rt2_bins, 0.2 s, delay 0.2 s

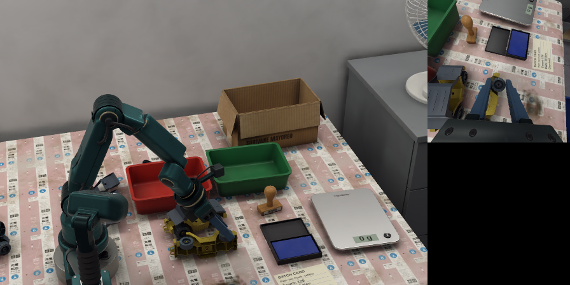R 328 -37 70, 54 6 -84, 14 -99 2, 31. Camera -8 -1283 1167, 20 81 -55, 97 -25 -1

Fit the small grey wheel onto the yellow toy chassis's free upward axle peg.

0 128 128 128 128 128 128 108
